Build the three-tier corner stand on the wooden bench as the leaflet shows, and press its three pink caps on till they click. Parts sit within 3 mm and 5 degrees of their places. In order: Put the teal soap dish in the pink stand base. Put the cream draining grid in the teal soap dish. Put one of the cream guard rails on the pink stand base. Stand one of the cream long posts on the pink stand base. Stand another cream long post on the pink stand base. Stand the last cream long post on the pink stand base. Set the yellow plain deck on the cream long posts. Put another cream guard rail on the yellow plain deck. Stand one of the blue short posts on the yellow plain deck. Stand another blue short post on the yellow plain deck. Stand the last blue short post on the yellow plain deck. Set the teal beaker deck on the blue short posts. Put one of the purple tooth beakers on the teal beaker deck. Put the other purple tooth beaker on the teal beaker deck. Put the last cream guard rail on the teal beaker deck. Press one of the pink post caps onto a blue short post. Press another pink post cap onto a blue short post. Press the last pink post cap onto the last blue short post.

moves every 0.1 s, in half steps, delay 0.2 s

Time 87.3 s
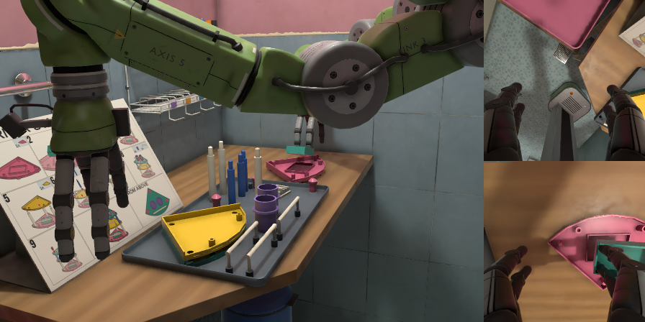C516 R551587599501600497456498410110t518435647i518561647m482561648r482436647e579509530 L455556379500600500490500600126t518574647i518426647m482426647r482574647e528518386

Ri500502500
Ri500502500m500503500
Ri500502500m500503500
Ri500502500
hold
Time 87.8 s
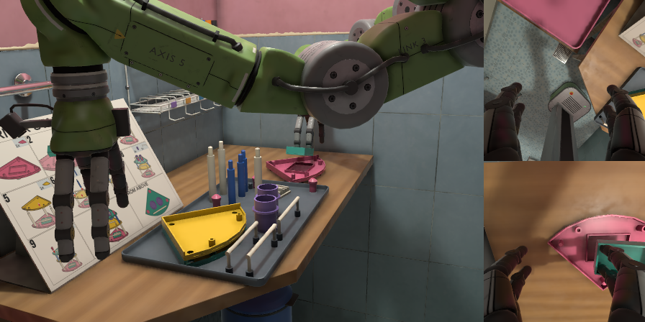C516 R551587599501600497456498410112t518435647i518563647m482564647r482436647e579509530 L455556379500600500490500600126t518574647i518426647m482426647r482574647e528518386

Ri500501499m500501499
hold
R502502498504500502500
R502508498508500506500
R504514496510500507500i500501500
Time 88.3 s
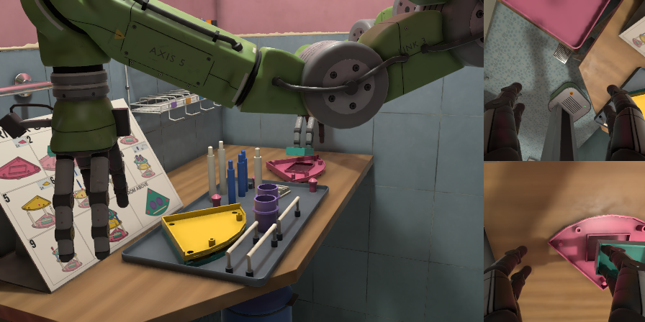C516 R551587599501600497456498410113t518435647i518564646m482565646r482436647e579509530 L455556379500600500490500600126t518574647i518426647m482426647r482574647e528518386

R504516496510500507500
R502516496508500506500m500500501
R500512498
R500510498
R500506500m500499500
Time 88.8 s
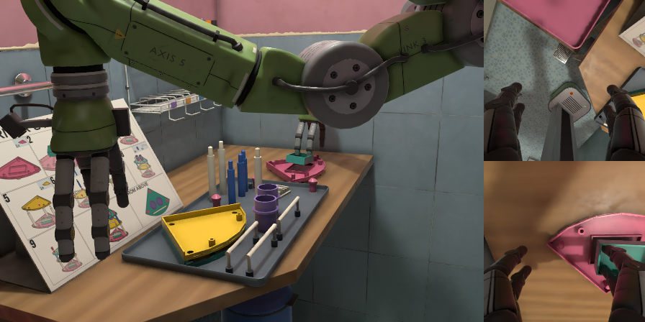C516 R551591599496600505456503410114t518435647i518565646m482565646r482436647e582518524 L455556379500600500490500600126t518574647i518426647m482426647r482574647e528518386

R504504498i500499501
R506500496
R504502496498500496500
R500502500496500492500
R496504500495500490500
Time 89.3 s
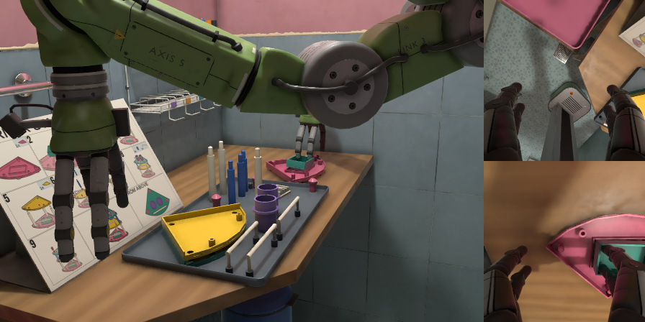C516 R551593598496600505456503410113t518435647i518564647m482564647r482436647e582519524 L455556379500600500490500600126t518574647i518426647m482426647r482574647e528518386

R496504498495500490500
R498504498
R500502498i500500499
R502502496
R502500496500500500500
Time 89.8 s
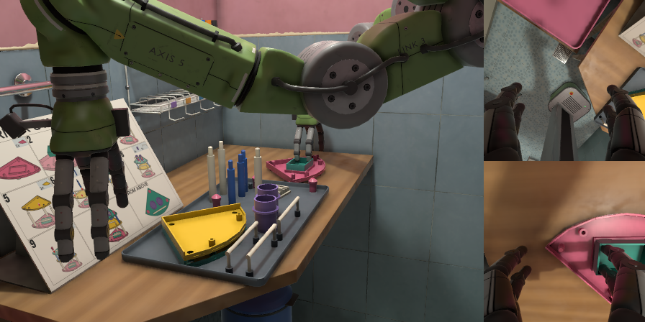C516 R551595599503600502456503410113t518435647i518564647m482564647r482436647e579511529 L455556379500600500490500600126t518574647i518426647m482426647r482574647e528518386

hold
Ri500501500
hold
Ri500501500
hold
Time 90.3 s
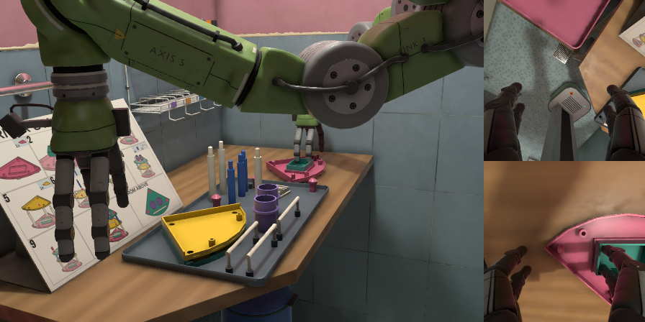C516 R551596599503600502456503410113t518435647i518564646m482564647r482436647e578511529 L455556379500600500490500600126t518574647i518426647m482426647r482574647e528518386

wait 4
R502498496500500498500
R502500496502500494500
R500502496504500494500
R500504496504500494500
R502506494502502496500
R504506494502506498500
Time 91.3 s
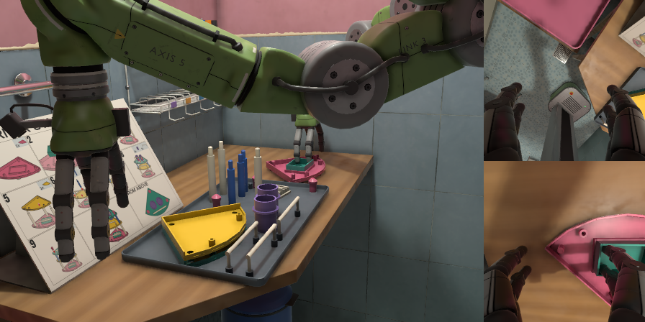C516 R551596599506600503456505410114t518435647i518565646m482565646r482436647e577510529 L455556379500600500490500600126t518574647i518426647m482426647r482574647e528518386

R507506490502516500500m500499500
R513506485502528500500
R515504481500536498500
R515504477500538498500i500502500
R515504477500540498500i500503500m500497501
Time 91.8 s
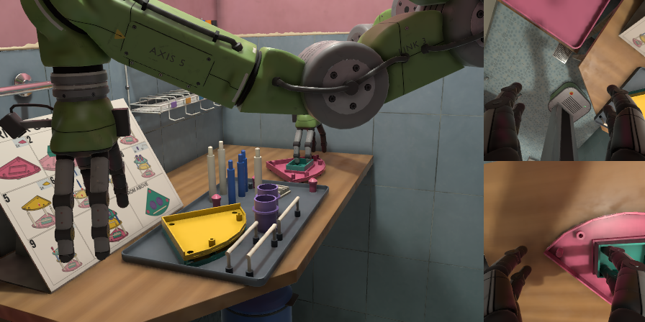C516 R552596598507600503447506415112t518435647i518563647m482566646r482436647e578513528 L455556379500600500490500600126t518574647i518426647m482426647r482574647e528518386

R515504475500540498500
R513504477500538498500i500502500m500497502
R511504479502534498500m500496502
R507504484500526496500i500499500
R505502488500518496500
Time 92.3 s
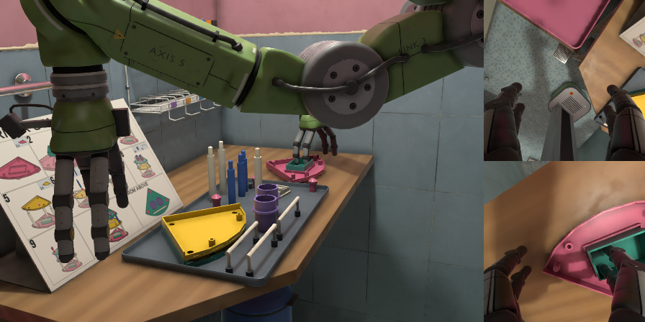C516 R555596592507600500422506437115t518435647i518566647m482566646r482436647e581518523 L455556379500600500490500600126t518574647i518426647m482426647r482574647e528518386

R504498492502508498500m500495502
R504494494504504500500
R504490496m500495501
R504484496502500500500m500498500
R504480496502500502500m500501499
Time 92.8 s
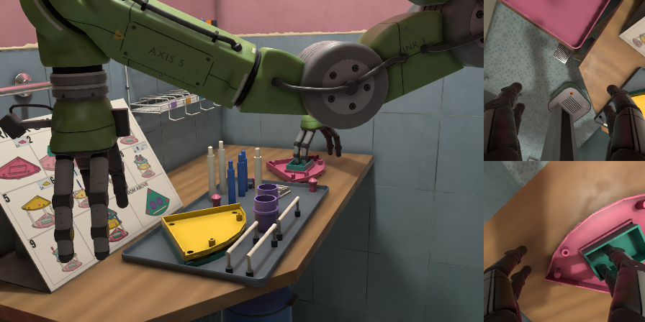C516 R556596590507600500414506449114t518435647i518565647m482564647r482436647e582521520 L455556379500600500490500600126t518574647i518426647m482426647r482574647e528518386

R504476498500500504500m500503499
R502468500498500504500m500503499
R502462500496500504500
R500462498e502494504
R502468498e500496502
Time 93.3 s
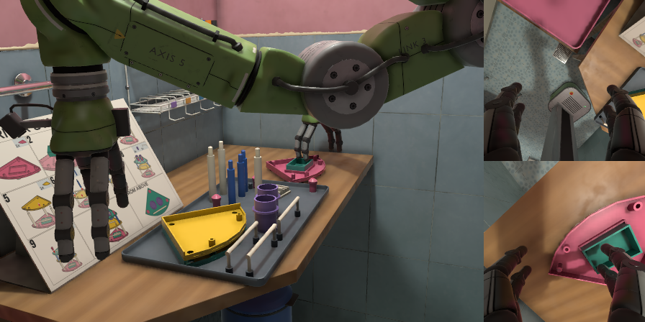C516 R556591590505600501414505449113t518435647i518565647m482563647r482436647e583521518 L455556379500600500490500600126t518574647i518426647m482426647r482574647e528518386

R502482498e498498502
hold
hold
hold
hold
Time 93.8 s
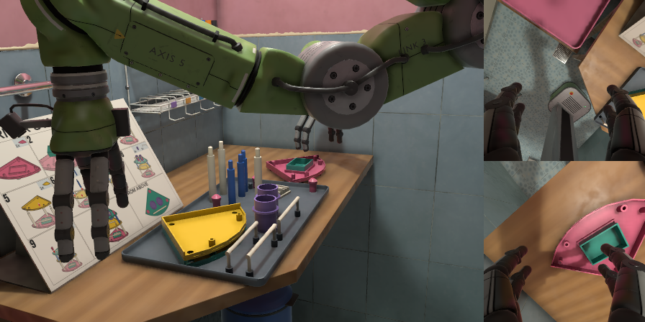C516 R556585590504600500414503449113t518435647i518565647m482564647r482436647e584521519 L455556379500600500490500600126t518574647i518426647m482426647r482574647e528518386

hold
R500498498
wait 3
Rm500501500r500499500
Rt500497500i500503500m500503500r500497500
Rt500494500i500506500m500506500r500494500
Rt500492500i500508500m500508500r500492500
Rt500494500i500506500m500507500r500493500
hold
Ri500501500r500499500
hold
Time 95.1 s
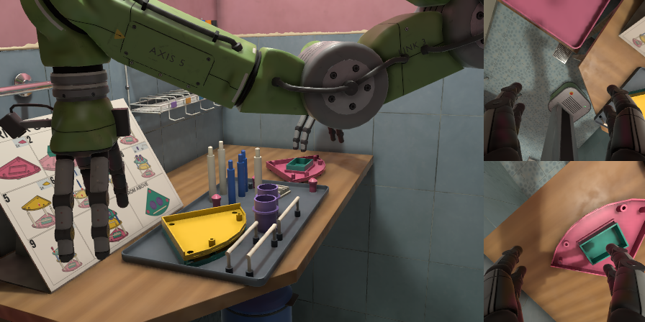C516 R556585590504600500414503449126t518426647i518574647m482574646r482426647e584520519 L455556379500600500490500600126t518574647i518426647m482426647r482574647e528518386

hold
R500486498t500506500i500494500m500494500r500506500
R500472498t500512500i500489500m500488500r500511500
R502452500t500511500i500489500m500488500r500511500
R502436498500498500500t500509499i500489499m500489499r500510499
R502414498t500506500i500489500m500489500r500510500
R502398498498498500500t500505500i500489500m500489500r500510500
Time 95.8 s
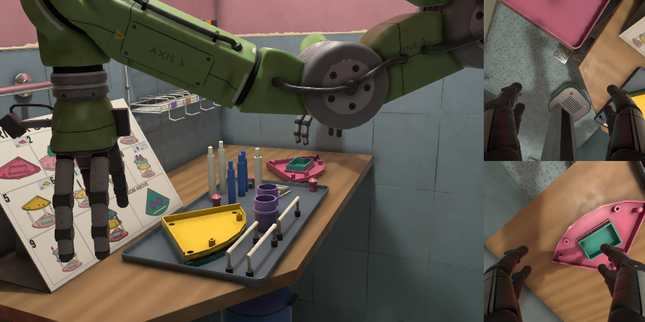C516 R556578590504600500414503449109t518438647i518563647m482562647r482437647e584519519 L455556379500600500490500600126t518574647i518426647m482426647r482574647e528518386

R500388498498498500500t500505500i500488500m500488500r500511500
R500384498498496500500t500506499i500488498m500488498r500511499
R496384498498496500500t500507500i500488494m500488494r500511497
R492384500498496500500t500508500i500488488m500488488r500512491
R484386503498496500500t500509499i500488486m500488486r500513485
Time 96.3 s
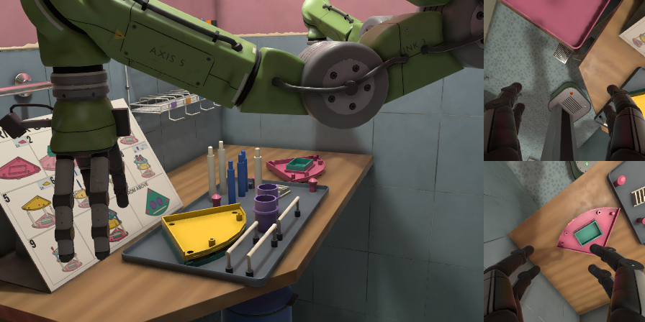C516 R556551590504600500416503446082t518447646i518545646m482545646r482453646e583508520 L455556379500600500490500600126t518574647i518426647m482426647r482574647e528518386

R476388503500496500500t500509496i500489490m500489490r500511487
R464398506500494500500t500509492i500489495m500489495r500510492e477400517 Le498502500
R450412509500494500500t500510488i500490498m500490498r500510497
R434438510500492502500t500512488i500489499m500489499r500510499
R426468510500492502500t500510491r500513499
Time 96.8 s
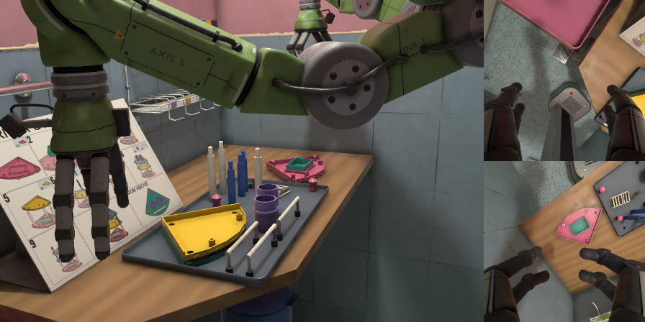C516 R550524592503600500418503443051t518461641i518527631m482527631r482471631e579486524 L455556379500600500490500600126t518574647i518426647m482426647r482574647e528518386

R424496502500492502500t500508496r500505500
R427518490500492502500t500506499i500495500m500495500r500505500
R436542469502490502500t500505500r500503500
R445558451502490502500t500507500
R460572434500492502500t500506500e486576459
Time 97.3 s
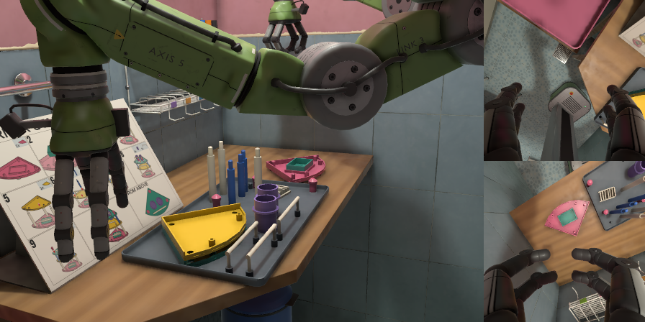C516 R532520593503600499422502438028t518474631i518518631m482518631r482482631e569475528 L455556379500600500490500600126t518574647i518426647m482426647r482574647e528518386

R472576425500492502500t500506500e495584450
R482582423500492502500t500505500e505586446 Le500494500
R488582423500490500500t500501499i500497499m500497499r500503499e509578443
R494582420498490500500t500503498i500494497m500494497r500507497e513574443
R498582420498490500500t500502500i500501500m500501500r500500501
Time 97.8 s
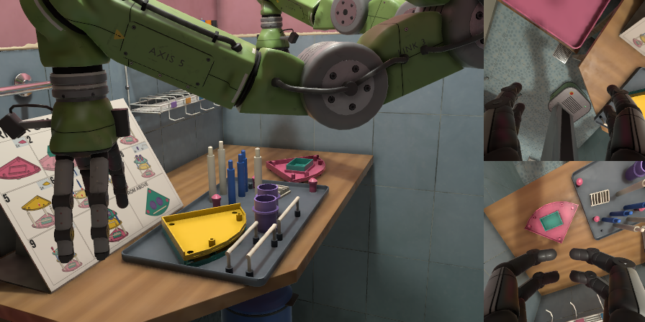C516 R522540575501600501427502431016t518483631i518515631m482515631r482485630e566494517 L455556379500600500490500600126t518574647i518426647m482426647r482574647e528518386

R498580420498492502500i500502501m500502501r500498501
R498582420498492502500
R498582420498492500500
R496582420498490500500
R496582422500490500500
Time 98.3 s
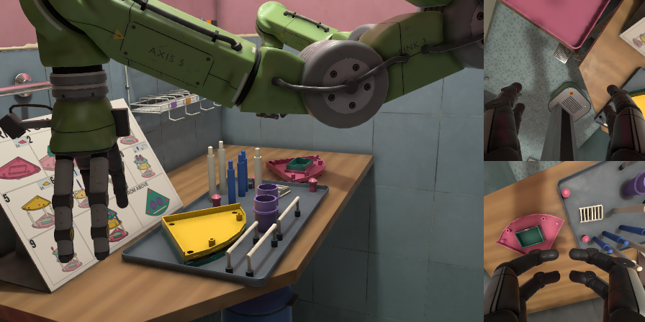C516 R520561554500600500433501425013t518485631i518514631m482514631r482485631e572513501 L455556379500600500490500600126t518574647i518426647m482426647r482574647e528517386

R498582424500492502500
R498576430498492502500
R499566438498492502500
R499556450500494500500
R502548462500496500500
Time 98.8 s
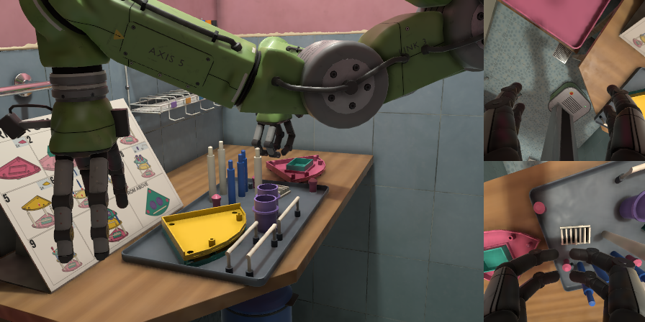C516 R519582535500600500440500420013t518485631i518515631m482515631r482485631e578526487 L455556379500600500490500600126t518574647i518426647m482426647r482574647e528517386

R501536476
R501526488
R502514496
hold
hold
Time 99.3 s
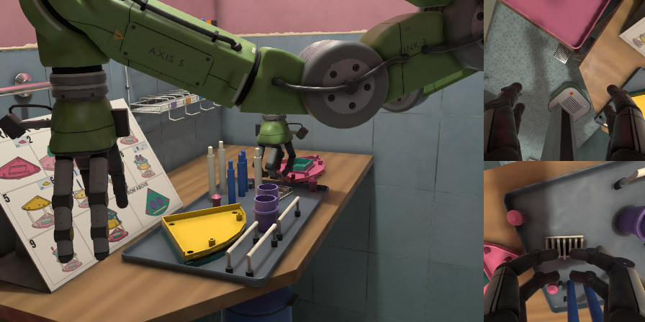C516 R519592528500600500441500419013t518485631i518515631m482515631r482485631e581531482 L455556379500600500490500600126t518574647i518426647m482426647r482574647e528518386

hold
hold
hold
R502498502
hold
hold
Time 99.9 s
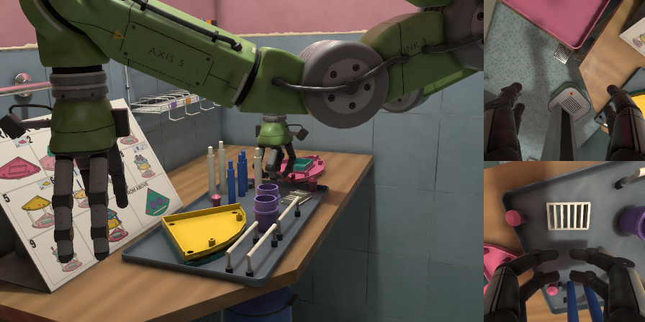C516 R519592528500600500441500419013t518485631i518515631m482515631r482485631e581532482 L455556379500600500490500600126t518574647i518426647m482426647r482574647e528518386

hold
R502484500
R502466498
R502446498
R504434498
R504422498e494476504
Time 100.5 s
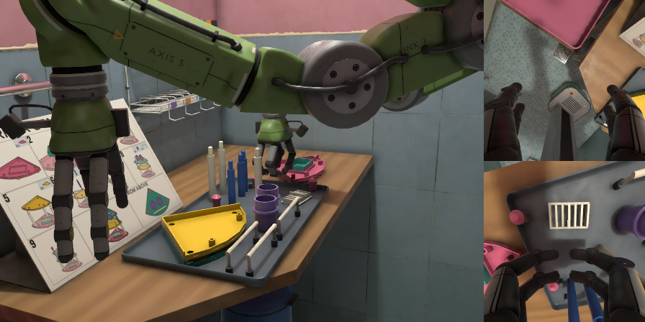C516 R519589528500600500441500419013t518485631i518515631m482515631r482485631e581531482 L455556379500600500490500600126t518574647i518426647m482426647r482574647e528517386

R506418496
R510424493
R512436491
R515456487
R519474485
